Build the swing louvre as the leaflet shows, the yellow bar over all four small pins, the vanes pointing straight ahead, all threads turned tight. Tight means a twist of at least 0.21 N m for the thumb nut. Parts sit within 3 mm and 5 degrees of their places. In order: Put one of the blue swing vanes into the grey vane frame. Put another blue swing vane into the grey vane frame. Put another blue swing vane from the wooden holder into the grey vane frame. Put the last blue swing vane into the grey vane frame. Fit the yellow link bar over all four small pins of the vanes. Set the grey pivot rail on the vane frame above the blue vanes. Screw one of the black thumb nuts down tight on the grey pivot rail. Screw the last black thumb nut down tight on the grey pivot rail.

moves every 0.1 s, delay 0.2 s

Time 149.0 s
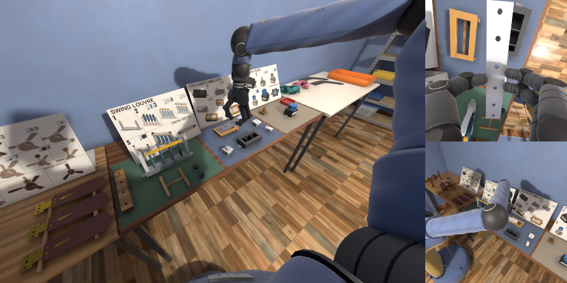C542 R528604408500600500567500426030t500472659i515524660m485525660e621494353

R450492473500502500500e463477504
R450490472499502500500e464481505
R450490472499502501500e466490508
R450491473500503501500e466494509
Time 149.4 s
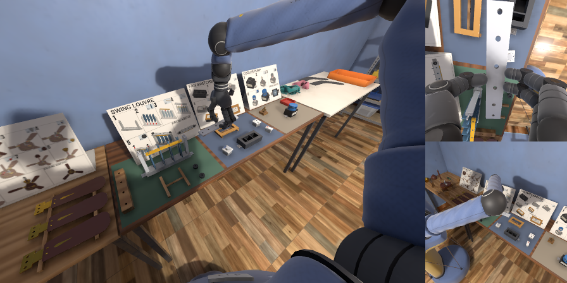C542 R507601396501600501565500424030t500472659i515524660m485525660e606486356

R450492473e464495509
R450491473500502501500e462495508
R449490473499502501500e461495507
R450491473499502500500e460496506
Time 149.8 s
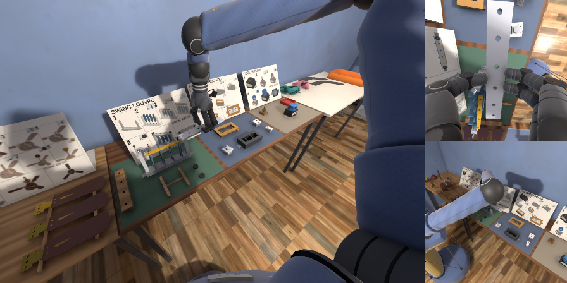C542 R487598385500600501562500422030t500472659i515524660m485525660e590481359

R451491472500502500500e459496504
R450492472500503500500e458497503
R450494473500503501500e457499503
R456504476e461505506
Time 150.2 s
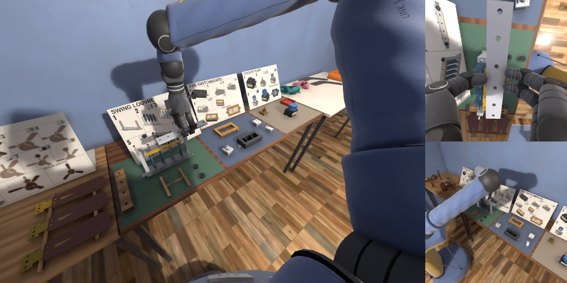C542 R466594374501600501559500419030t500472659i515524660m485525660e572478361

R467518481500502501500e469513509
R480525488500502501500e479518511
R491521494e490515509
R498511498500501501500
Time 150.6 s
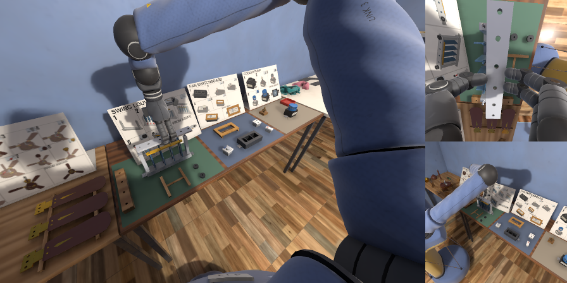C542 R450598366500600501556500417030t500472659i515524660m485524660e556479363

hold
R499500498
hold
R499499499
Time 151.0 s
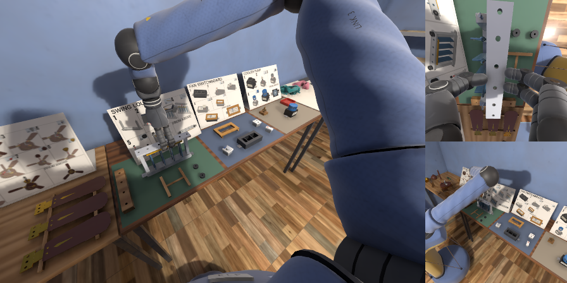C542 R448603365500600500555501417030t500472659i515524660m485525660e553483365

hold
Ri500493497m500494497
hold
hold
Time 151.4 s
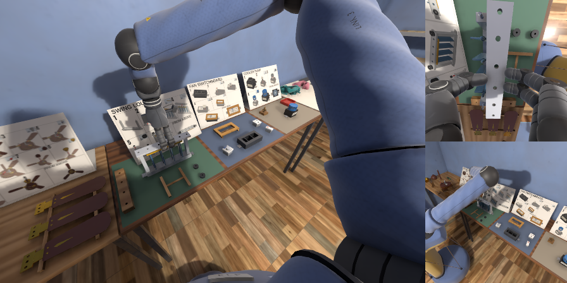C542 R448603365500600500555501417030t500472659i515524660m485525660e553483365

hold
hold
R500500499
hold
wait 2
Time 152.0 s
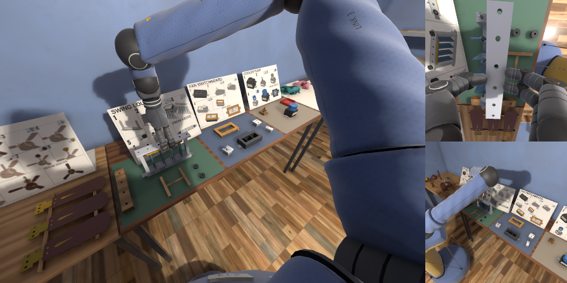C542 R448603365500600500555501417030t500472659i515524660m485524660e553483365

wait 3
R495499504500500499500
R492498509499499499500
R489498512
R490499512500500499500
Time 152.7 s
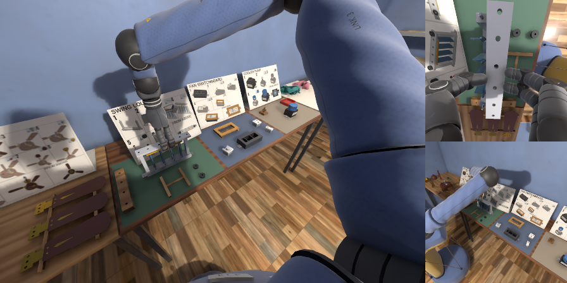C542 R448603366500600500555500417030t500472659i515524660m485524660e552483365

R492501509500500499500
R495503504
R498504501
R499505499
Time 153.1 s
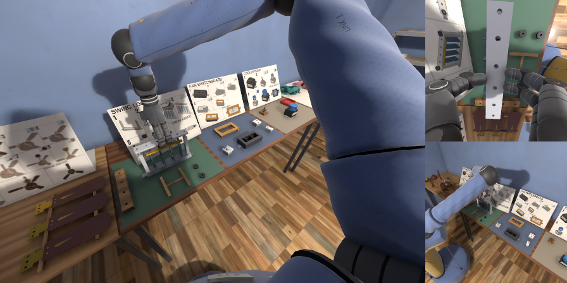C542 R444604371501600499556498417029t500472659i515524660m485524660e548484366

R499505499
R499505499
R499505499
R499505498
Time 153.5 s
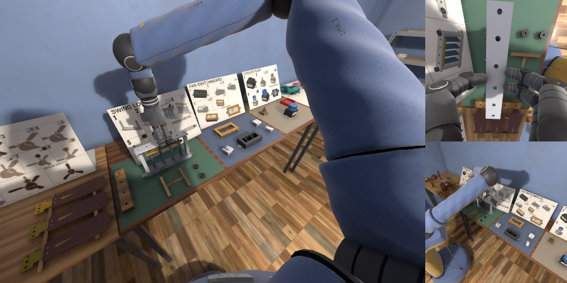C542 R444606371501600499556498417029t500472659i515524660m485524660e547485367

R499505498
R500505499
hold
hold
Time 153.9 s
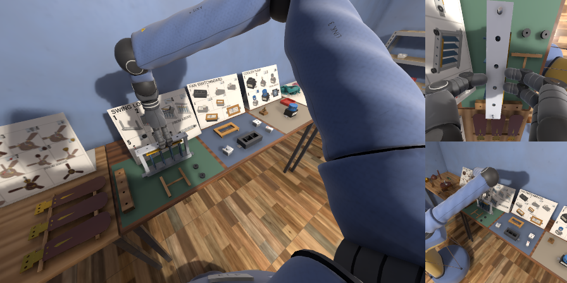C542 R444609371501600499556498417029t500472659i515524660m485524660e546487367

hold
Rt500506498i500495498m500495498
Rt500502499i500498499m500498499
Rt500499500i500501500m500501500
Rt500498500i500502500m500502500
Rt500496500i500504500m500504500
R499499498t500494500i500507500m500506500
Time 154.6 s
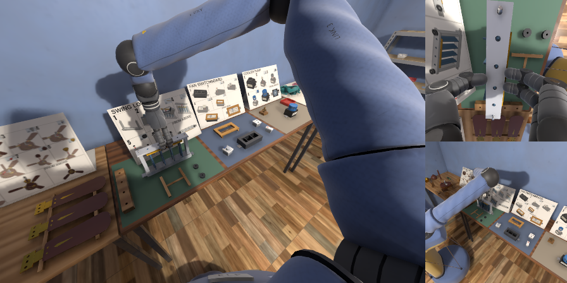C542 R444610371501600499556499417030t500472659i515524660m485524660e546488368

Rt500494500i500508500m500507500
hold
R499498499t500499500i500503500
R499493499
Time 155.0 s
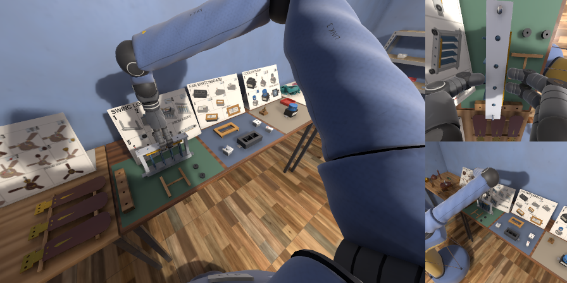C542 R444610371501600499556499417041t500466659i515531660m485530660e546488368

R499487499m500501500e501493496
R499482499e502490494
R499481498e502491495
R500484499e502493496
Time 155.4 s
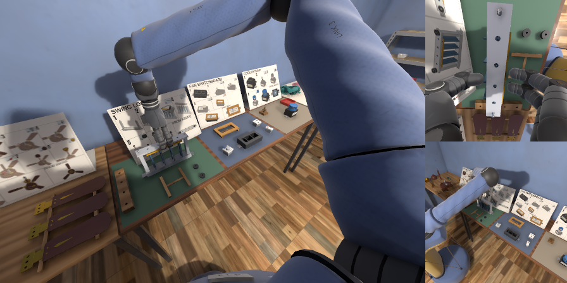C542 R444607371501600499556499417045t500465659i515533660m485533660e547486367

R500489499
R499495499
hold
hold
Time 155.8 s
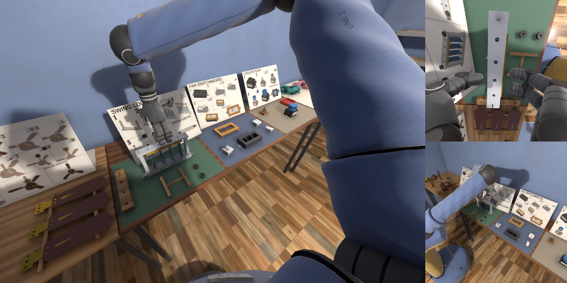C542 R444601371501600499556499417046t500465659i515534660m485533660e548482365

hold
Rt500498502i500502502m500502502
Rt500486512i500514512m500514512
Rt500469519i500535519m500535519
Rt500453515i500543515m500543515
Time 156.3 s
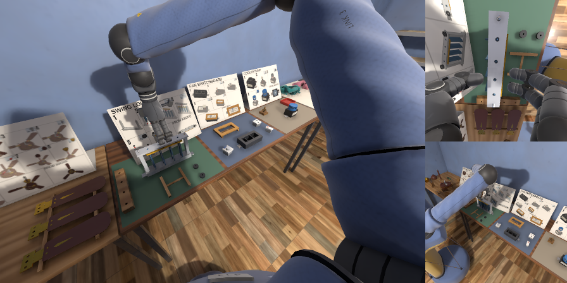C542 R444601371501600499556499417048t500464660i515535662m485535662e547482364

Rt500459506i500536506m500536506
hold
Rt500489498i500511499m500511499
Ri500507499m500507499
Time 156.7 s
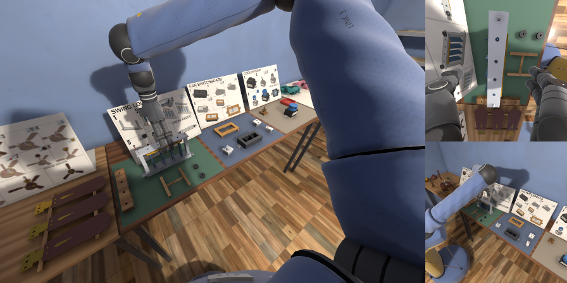C542 R444601371501600499556499417145t500414678i515582679m485582679e547482364

Rt500498499
R500494499t500508500i500491500m500490500
R499485499t500512500i500488500m500488500
R500474498500497500500t500511500i500489500m500489500
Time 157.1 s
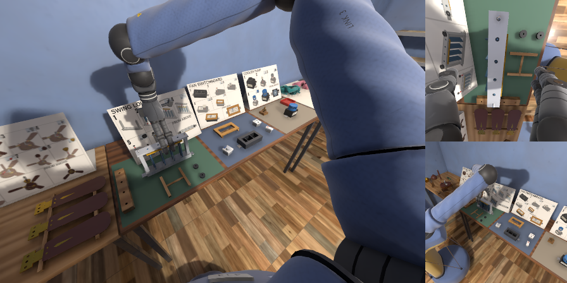C542 R444601371501600499556498417152t500408677i515590678m485590678e547482364

R502466497500491500500t500509499i500490499m500490499
R505466497500485500500t500507499i500490499m500489499
R508472495500482500500t500506500i500489500m500489500
R513482493500482500500t500506500i500488500m500488500e513484489
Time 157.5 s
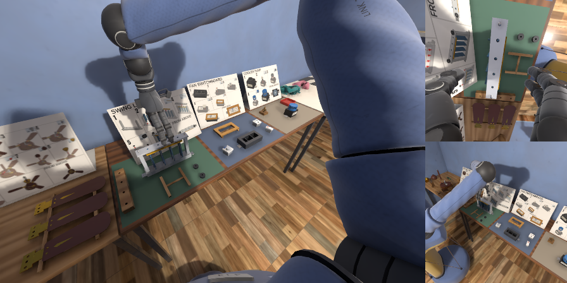C542 R445590371501600499563499422128t500423677i515574678m485573678e550477361

R517492490500482500500t500507500i500488500m500487500
R523504488500481500500t500508500i500489500m500488500
R527515486500481500500t500509500i500488500m500488500
R531523485500482500500t500509500i500488500m500488500
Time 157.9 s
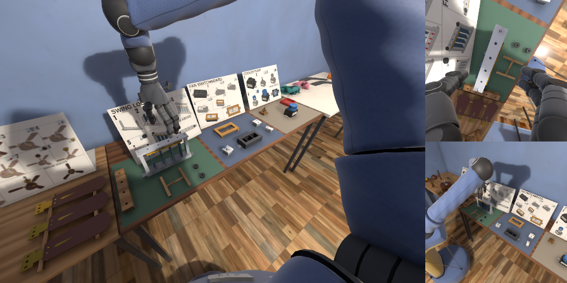C542 R451584368501600500582499442105t500431677i515559678m485558678e555469357

R534528483500482500500t500509500i500488500m500488500
R534530482500481500500t500509500i500488500m500488500
R534531482500481500500t500510500i500488500m500488500e526512505
R534531483499482500500t500510500i500488500m500489500e526512505
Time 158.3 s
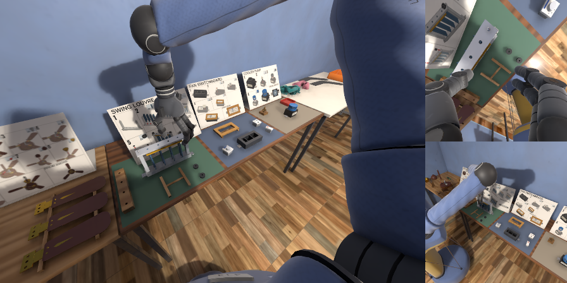C542 R465594362500600500594500467081t500442677i515546678m485544678e567472358

R534531483499482500500t500511500i500495500m500495500
R532533484500482500500t500512500i500495500m500496500
R527535486500482500500t500512500
R520535489500482500500t500503500i500499500m500499500e510520510
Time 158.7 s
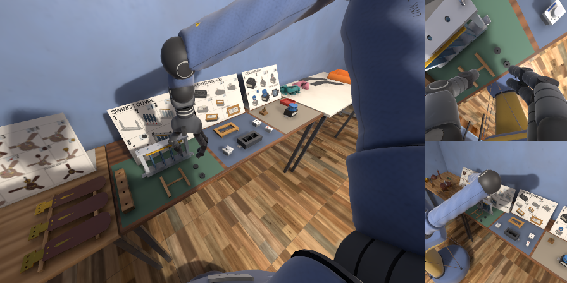C542 R479609355500600500600500494057t500454677i515535678m485534678e578477360

R512534493500484500500t500504499i500494499m500495499e503520511
R506528496500488500500t500504500i500499500m500499500e499517510
R502519497500492500500t500505499i500497499m500498499
R501510498500496500500t500510498i500495499m500494499
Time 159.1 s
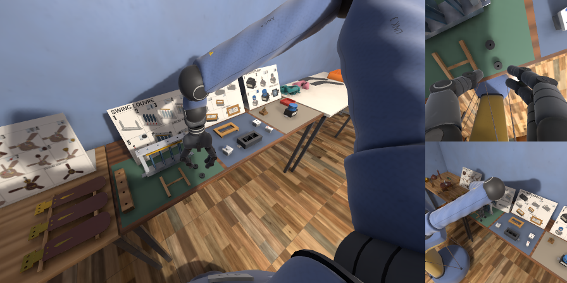C542 R487624352500600500598500519046t500462676i515531678m485531678e582485364

Rt500501500i500501500m500501500
Rt500500501i500503501
Rm500504501
hold
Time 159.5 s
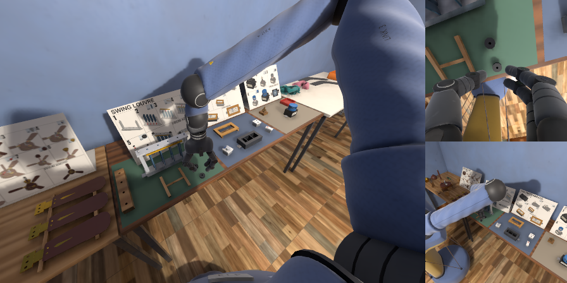C542 R488628351500600500597500524037t500469676i515529677m485528677e581488366

hold
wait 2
R499508498
R499517498
R500522499
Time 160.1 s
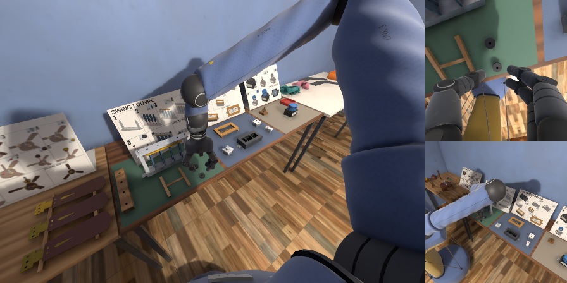C542 R488628352500600500597500524042t500467677i515531678m485531678e581488366

R500522499
R500519498
R500514498e495509504
R499509499e496505502
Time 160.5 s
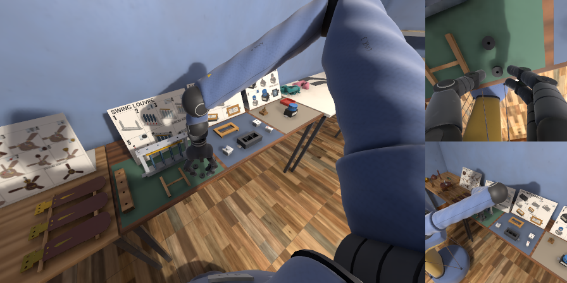C542 R488638351500600500597500524042t500467677i515531678m485531678e579495370

R499506499e498506502
Re501506502
hold
hold
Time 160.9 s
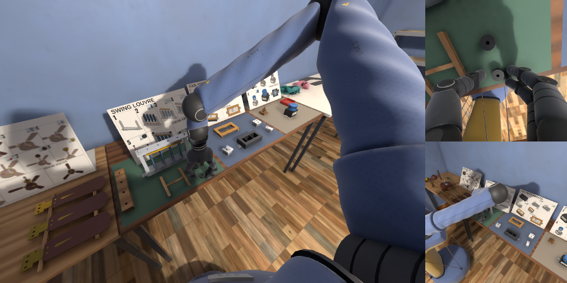C542 R488642351500600500597500524041t500467677i515531678m485531678e576497371

Rt500509500i500492500m500492500
Rt500512500i500488500m500488500
Rt500513500i500488500m500488500
Rt500511500i500488500m500489500
R500500499500500499500t500508497i500495498m500495498
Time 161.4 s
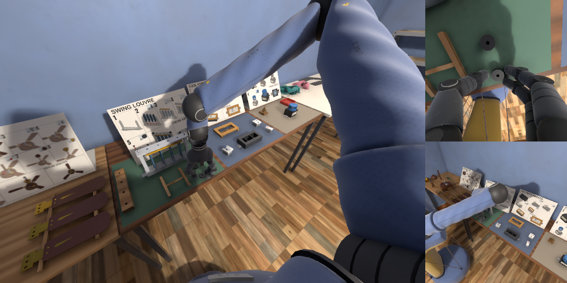C542 R488642351500600500597500524026t500475677i515524678m485523678e577497372

Rt500515494i500490496m500490496
Rt500519491i500488494m500488494
Rt500516493i500487495
Rt500517493i500486495m500487495
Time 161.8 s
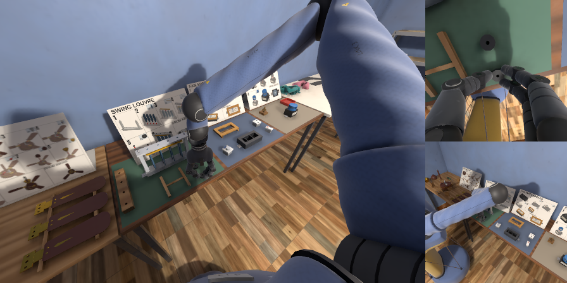C542 R488642351500600500597500524014t500481676i515519678m485518677e576497372

hold
hold
R499489499500498500500
R499478500500495500500
R498466502500490500500
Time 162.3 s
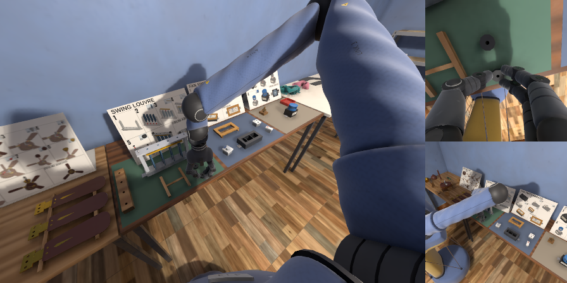C542 R488642351500600500597500524013t500482676i515519677m485517677e576497372

R497459504500484500500
R494456508500481500500e508471482
R492458512500481500500
R489461516500481500500
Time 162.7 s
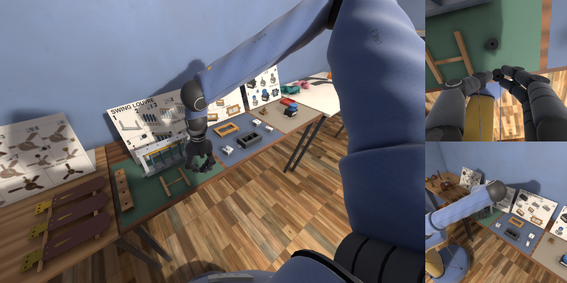C542 R487629352500600500593500538013t500482676i515519677m485517677e580489367

R488464519500481499500
R485466524500481499500
R483467527500481500500e492483490
R482468530500481500500e490483490
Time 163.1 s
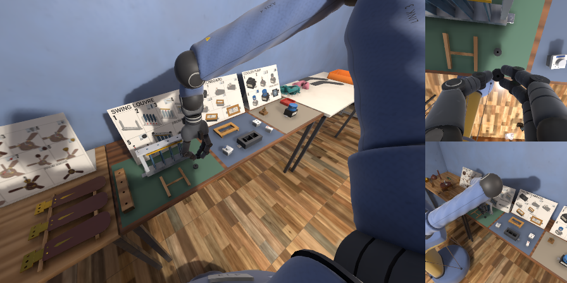C542 R483613359500600500578500562013t500482676i515519677m485517677e581479360

R482468530500481500500e487484491
R482470530501481500500
R482472529501481500500
R484482525501481500500
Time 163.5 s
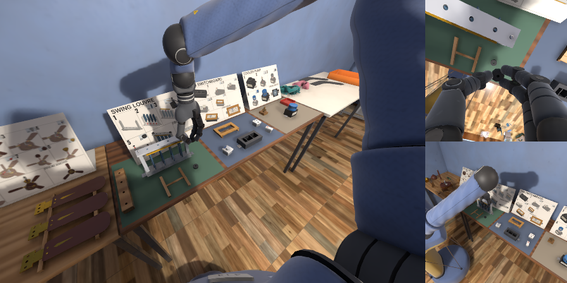C542 R476599372500600499558500581013t500482676i515519677m485517677e577471356

R487493521501482500500
R492506514501483500500
R495514508500485500500
R497515502500490500500
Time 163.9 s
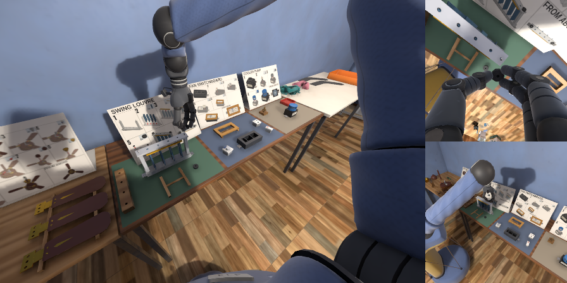C542 R470592383500600500533500594013t500482676i515519677m485517677e570467354

R498512500501494500500
R499505499501497500500
hold
R499499498
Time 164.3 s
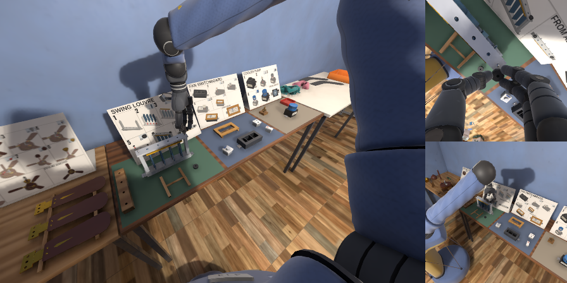C542 R469598385500600500518500598013t500482676i515519677m485517677e567469356

hold
hold
hold
hold
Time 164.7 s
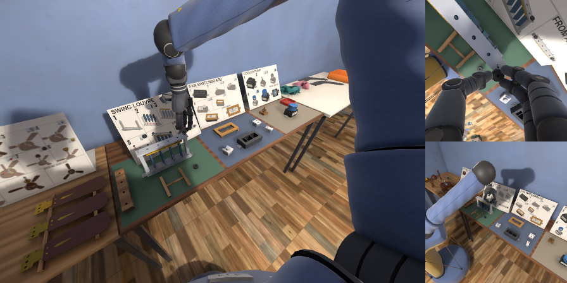C542 R469598385500600500517500599013t500482676i515519677m485517677e567470356

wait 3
R495501500e495501501
R491504500
R492505500
R495505500
R498504500
